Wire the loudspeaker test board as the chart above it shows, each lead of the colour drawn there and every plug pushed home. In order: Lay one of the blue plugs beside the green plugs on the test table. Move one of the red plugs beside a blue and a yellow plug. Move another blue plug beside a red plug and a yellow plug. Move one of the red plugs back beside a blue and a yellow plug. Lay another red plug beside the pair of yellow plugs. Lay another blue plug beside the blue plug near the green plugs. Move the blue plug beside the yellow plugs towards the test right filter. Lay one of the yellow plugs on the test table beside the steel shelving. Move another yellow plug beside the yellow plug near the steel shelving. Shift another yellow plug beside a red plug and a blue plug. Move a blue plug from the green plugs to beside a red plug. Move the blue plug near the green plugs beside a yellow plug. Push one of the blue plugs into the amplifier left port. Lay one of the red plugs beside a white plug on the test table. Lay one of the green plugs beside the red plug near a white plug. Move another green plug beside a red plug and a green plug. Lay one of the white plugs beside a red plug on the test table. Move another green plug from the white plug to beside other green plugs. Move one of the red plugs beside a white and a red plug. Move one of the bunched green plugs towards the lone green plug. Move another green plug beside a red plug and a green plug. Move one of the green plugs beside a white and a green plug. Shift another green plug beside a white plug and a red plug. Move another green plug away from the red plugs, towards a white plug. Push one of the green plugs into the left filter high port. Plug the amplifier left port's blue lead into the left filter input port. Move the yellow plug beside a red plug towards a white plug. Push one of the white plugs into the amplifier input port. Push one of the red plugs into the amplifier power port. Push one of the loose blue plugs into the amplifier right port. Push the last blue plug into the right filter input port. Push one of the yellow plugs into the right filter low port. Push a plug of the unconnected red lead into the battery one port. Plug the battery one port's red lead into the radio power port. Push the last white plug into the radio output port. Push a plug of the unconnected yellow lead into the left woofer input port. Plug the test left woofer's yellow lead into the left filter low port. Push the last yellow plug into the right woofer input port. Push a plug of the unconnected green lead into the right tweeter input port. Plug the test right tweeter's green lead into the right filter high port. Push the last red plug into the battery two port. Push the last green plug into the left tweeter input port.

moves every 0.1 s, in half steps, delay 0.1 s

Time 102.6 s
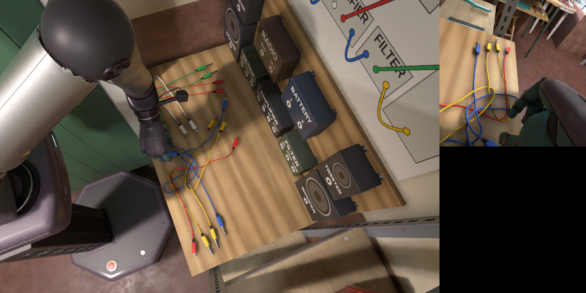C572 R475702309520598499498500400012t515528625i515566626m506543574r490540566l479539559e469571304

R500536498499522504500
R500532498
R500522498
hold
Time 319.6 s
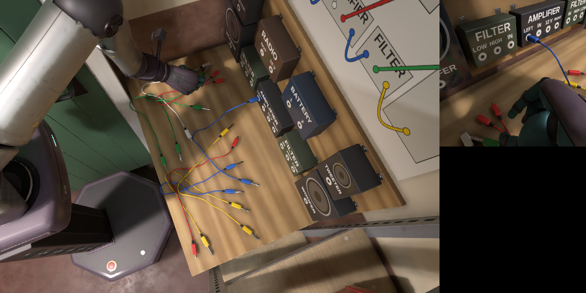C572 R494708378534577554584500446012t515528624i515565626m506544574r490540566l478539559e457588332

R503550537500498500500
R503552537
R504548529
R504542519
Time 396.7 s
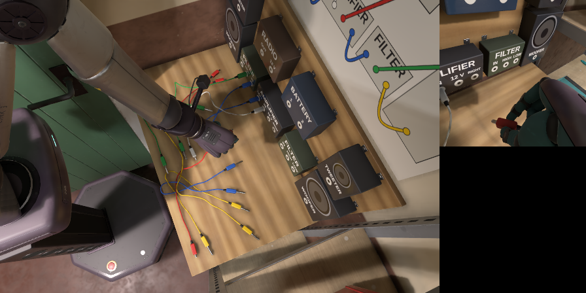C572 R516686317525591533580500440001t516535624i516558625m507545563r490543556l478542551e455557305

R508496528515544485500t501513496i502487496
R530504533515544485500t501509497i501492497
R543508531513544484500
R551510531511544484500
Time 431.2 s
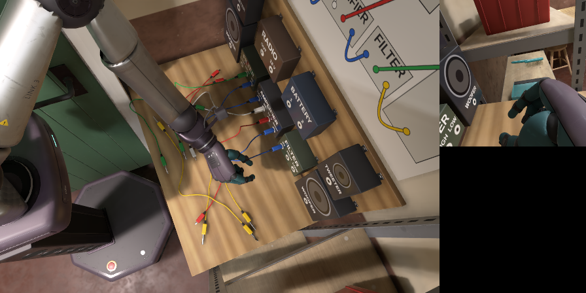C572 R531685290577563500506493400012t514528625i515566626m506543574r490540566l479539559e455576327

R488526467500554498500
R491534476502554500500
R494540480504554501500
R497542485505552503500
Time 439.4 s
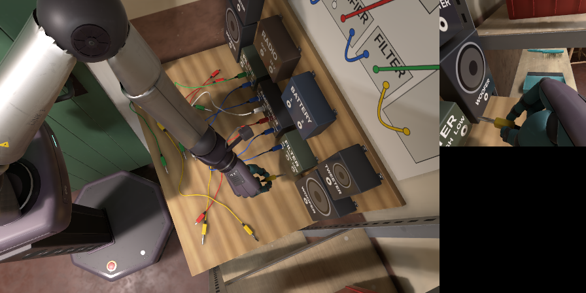C572 R544689286566572521530500404001t516536624i516558626m506545563r490543556l478541551e466574311

R521540508t501509497i500490496m500501499
R513530505
R508518502
Rt501510497
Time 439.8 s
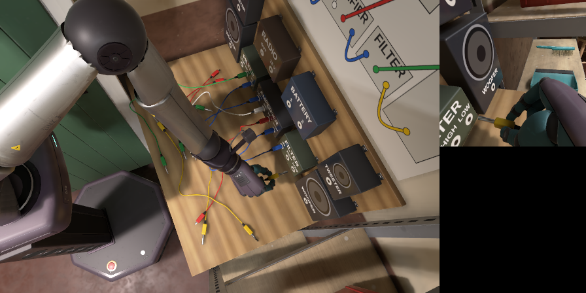C572 R547696288565572524534500406002t516535624i516558625m507545562r490543556l478541551e470580311

hold
hold
hold
R504498499499498504500
R512496502498498508500
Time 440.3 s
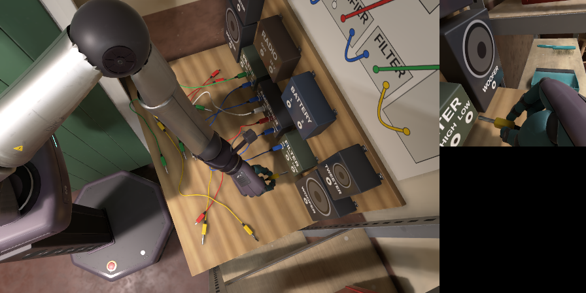C572 R548697288565572524535500406002t516535624i516558625m507546562r490543556l478541551e471581311

R520496504496496511500
R525496507495496513500
R525496509496496511500
R523496509
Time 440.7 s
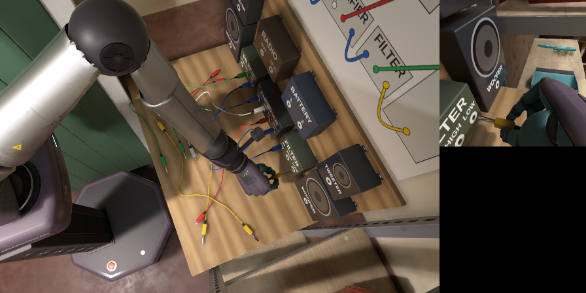C572 R551697289561576524536500407002t516535624i516558625m507546562r490543556l478541551e470581312

R517498508
R513498505
hold
hold
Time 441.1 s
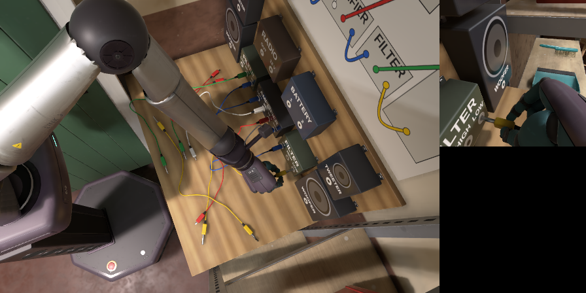C572 R554697291559578523537500407002t516535624i516558625m507546562r490543556l478541551e470582313

hold
hold
R502498498500494500500
R506498499500488500500t501515495i502486495m500499501
R510498502500484500500t502518494i503483494
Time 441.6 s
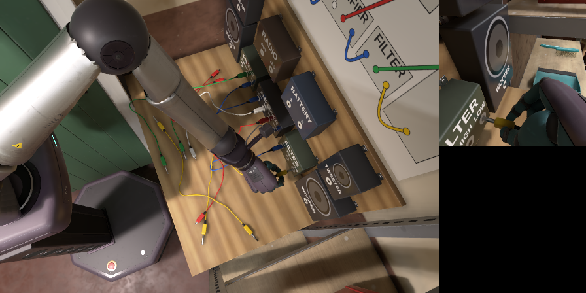C572 R554697291558578524538500408002t516535624i516558625m507546562r490543556l478541551e470582313

R513498505502482500500e512500482
R516498511e508504491
R519498516t502521492i504478491
R521498519500496498500t502524490i505475489
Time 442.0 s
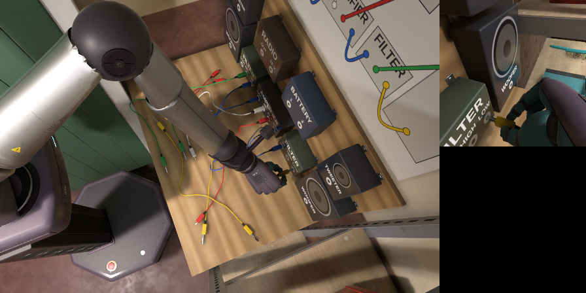C572 R556697291556578529545501411000t517536624i516559626m507545563r490543556l478541551e471581310

R519498518t502527488i505471486
R522496521t504530485i507468483
R526496522t504533483i507465481
R527498520t506534482i508463479
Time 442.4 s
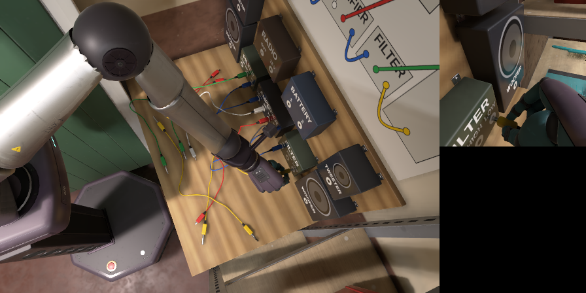C572 R558697293556578529546500411000t515538624i516559626m507545563r490543556l478541551e471583311

R523498517i508464480
Rt506533483
hold
hold
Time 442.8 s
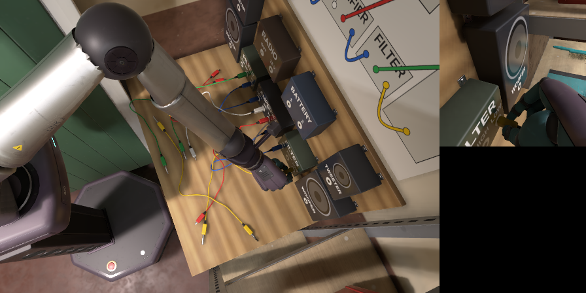C572 R560697293556578529545500411000t515538624i516559626m507545563r490543556l478541551e471584312

Rt505534482i508463479
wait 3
Rt504526488i506471486
Rt501509497i502489497
Rt500499500i500501500
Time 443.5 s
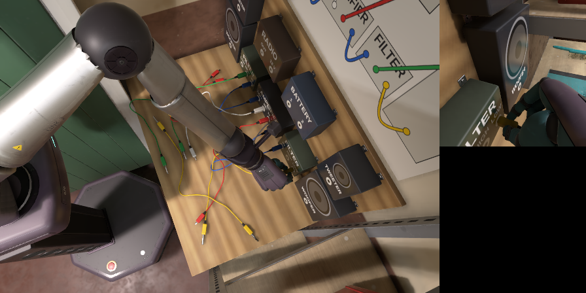C572 R560697294556578529545500411000t514538623i515560626m507545563r490543556l478541551e471584312

Rt501496500i500502500
Rt501494500i500503499
Rt501491501i500502499m500500502r500499502l500499501
Ri500501499m500499507r500498506l500498505
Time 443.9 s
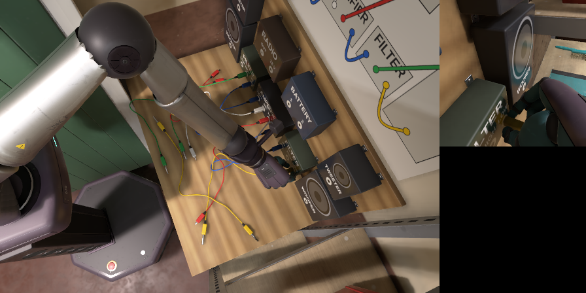C572 R561697295556577529546500411005t514535623i515565626m507545563r490543556l478541551e471584313

Ri500500499m500499505r500499504l500499504
R498496500i501498499r500499503l500499503
R495492497m500499504r500500502l500500502
R489486494i501497499
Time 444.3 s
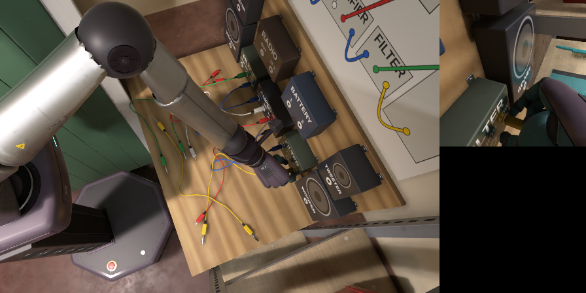C572 R561697296556577530546500411012t514529624i515568625m507543568r490541561l478540555e471584313

R476476489i500497499r500500502l501500502
R461466482i500496499m500500502r500500502
R439456471r500500502l501500502
R420452463502500500500t501501500i500501501m499501502r500499503l500500502
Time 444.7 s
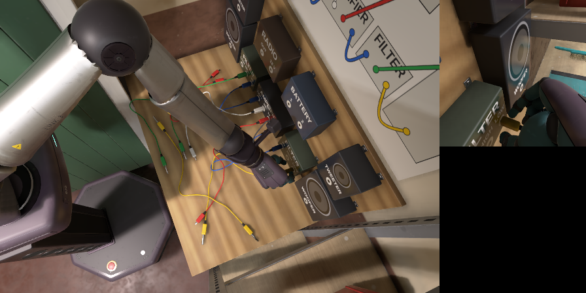C572 R559694295556577530546500411010t514529624i515565624m507542572r490541563l479539558e470580312

R407454458511498498500t501506499i500498500m499501500r500499501l500500501
R403460457517498497500t501501500i500501501m500501501r500500501
R406470460528496494500t500498500
R413476466537496491500
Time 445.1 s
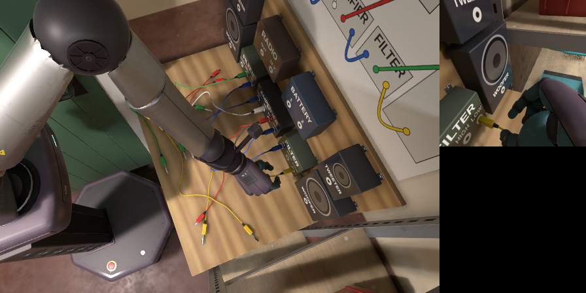C572 R546687289556576532547503412007t515532624i515565625m506543573r490540565l478539559e467568303

R418482471545494491500
R420482473549492490500
R415482474551490488500
R407482475550488486500
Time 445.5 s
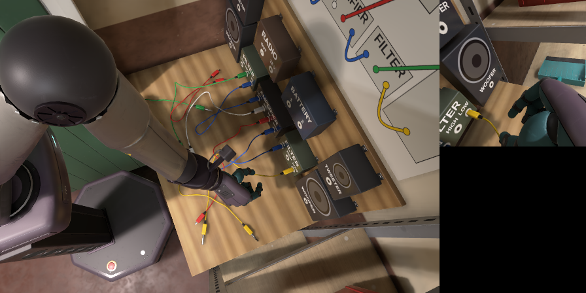C572 R533683284559565548549519415011t515528624i515566626m507543574r490541566l478539559e468561283

R395480474546486485500
R384478478540482486500
R380476487530478486500
R381476502517474487500
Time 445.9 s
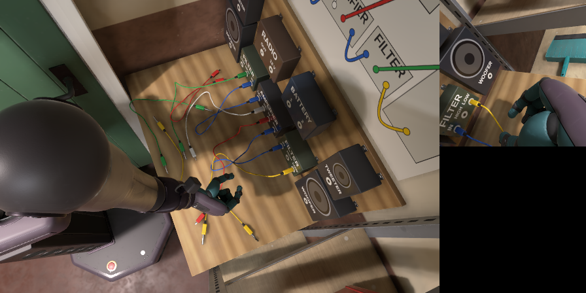C572 R518680281559547566556535425011t515528624i515566626m507543574r490541566l478539559e469561263

R393478523499472487500e506512481
R409482545484472490500
R429486567471472492500
R446490585463472492500
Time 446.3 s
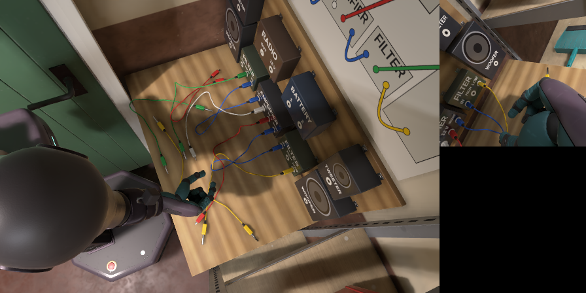C572 R501676283552541575568534435011t515528624i515566626m507543574r490541566l478539559e470563256

R458494593458474493500
R465500599456476495500
R477506601454478497500
R487514603453480499500
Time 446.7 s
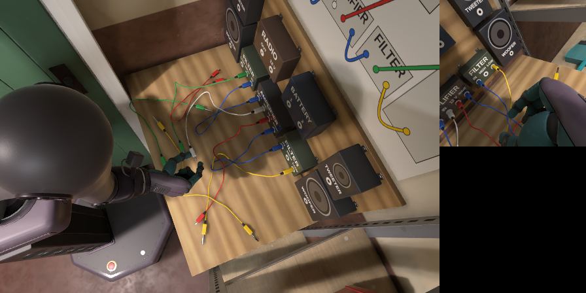C572 R494675295544552573577520439011t515528624i515566626m507543574r490541566l478539559e469561271

R498526608453482500500
R505534615453484500500
R509540622457488501500
R510544629461492502500
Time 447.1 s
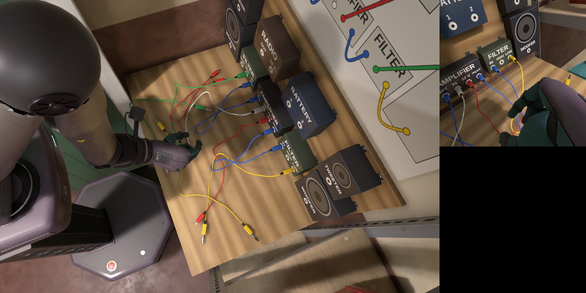C572 R492680313537571560584502446011t515528624i515566626m507543574r490541566l478539559e464559290

R507544626469498502500
R505542615477502501500
R502532590485504501500
R502522562
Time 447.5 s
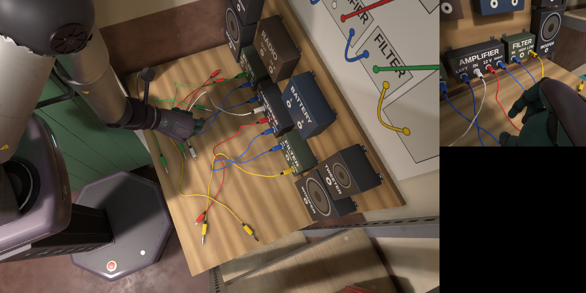C572 R493687332534581547586493449011t515528624i515566626m507543574r490541566l478539559e459563308

R501512535496502501500
hold
hold
hold
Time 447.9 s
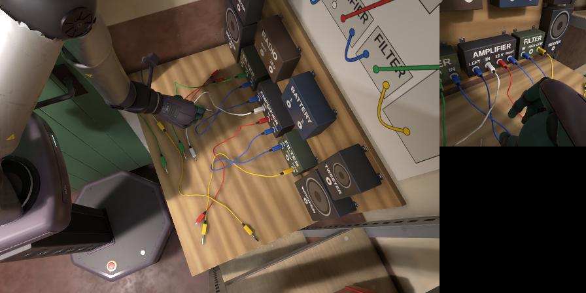C572 R494690340535583543585492448011t515528624i515566626m507543574r490541566l478539559e458566314

R498498498
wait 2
R502500509
R506502522500504500500
R511504545502506500500
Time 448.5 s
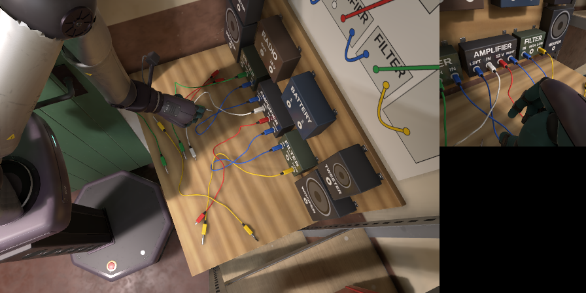C572 R494690341535584543585492448011t515528624i515566626m507543574r490541566l478539559e458566314

R516506569502510500500
R521510594504512499500
R524514611506516499500
R520518623508518500500
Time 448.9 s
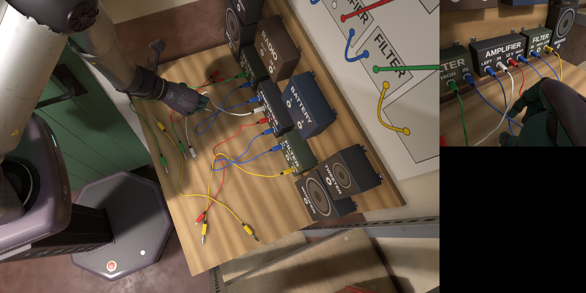C572 R497692352537583542582492443011t515528624i515566626m507543574r490541566l478539559e457568318

R513524625512520500500
R504532621515520499500
R497542614516520499500
R492550596515518499500
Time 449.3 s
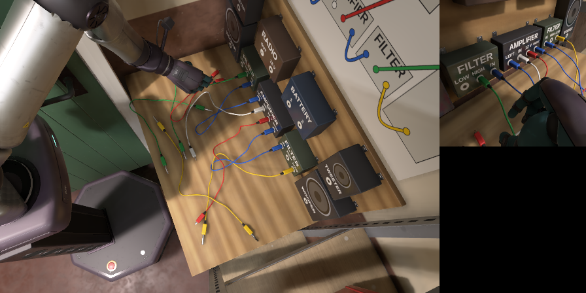C572 R499696372541580543576496435011t515528624i515566626m507543574r490541566l478539559e456577326

R490554578513514499500
R491550551511510498500
R494542531
R495526513
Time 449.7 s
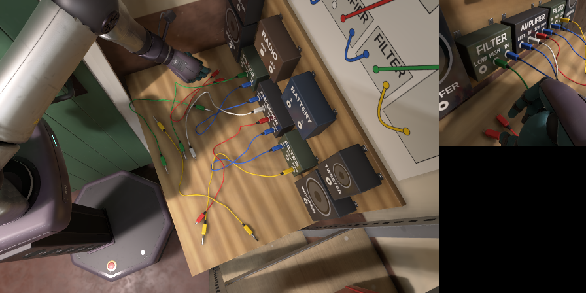C572 R498704384545577544570499429011t515528624i515566626m507543574r490541566l478539559e455589334

hold
hold
hold
R504506499
R512514502t500501500i500498499
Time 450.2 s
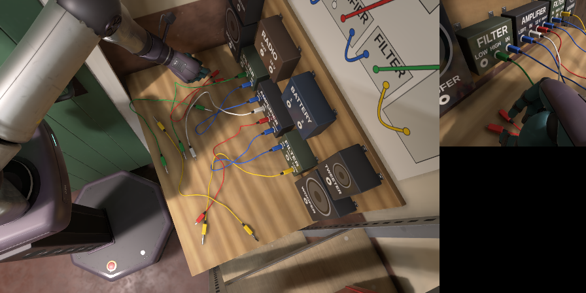C572 R498706385546577545570500428011t515528624i515566626m507543574r490541566l478539559e455593336

R523530507i500499500
R532542511
R536550514
R536552514
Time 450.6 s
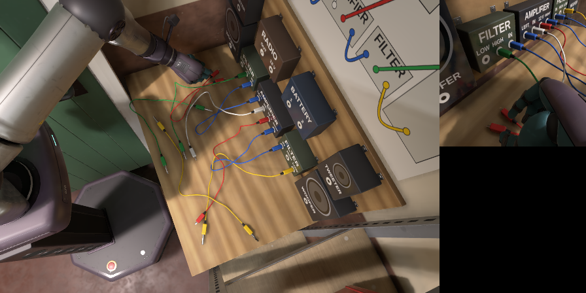C572 R501710387546577545570500428010t515529624i515565626m507543574r490541566l478539559e456597337

R528548512t500499500
R521544508
R511536504
R506528501
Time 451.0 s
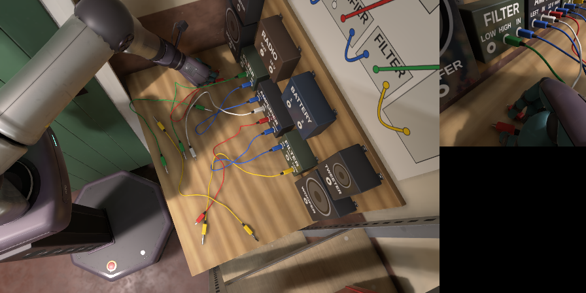C572 R506718389546577545570500428011t515528624i515565626m507543574r490541566l478539559e457606338

R502520500
R500514500500502500500
hold
Ri499500500
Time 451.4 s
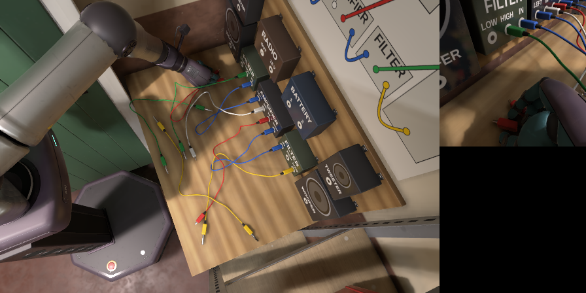C572 R507722390546577545570500428011t515528624i516565626m507543574r490541566l478539559e457610338

Ri499501500
Rt499504500i500495500
hold
Ri500494500
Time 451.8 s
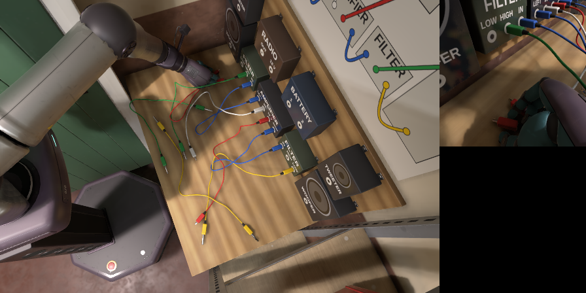C572 R507723390546577544569500428010t516529624i515564626m507543574r490541566l478539559e457611339

Rt499504500i500493500
Rt499504500i500493500
Rt499504500i501492499
Rt500503499i501493498
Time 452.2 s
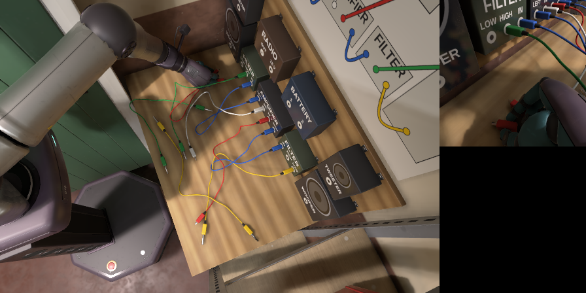C572 R507722389547577544569500428003t515533624i515559627m507543574r490541566l478539559e457611338

Rt501511496i503486494m500500498r500500498l500500499
Rt501519493i504479491m500500497r500500497l501500497
Rt501521492i504478490m500500497
R498500498m500500497r500500497
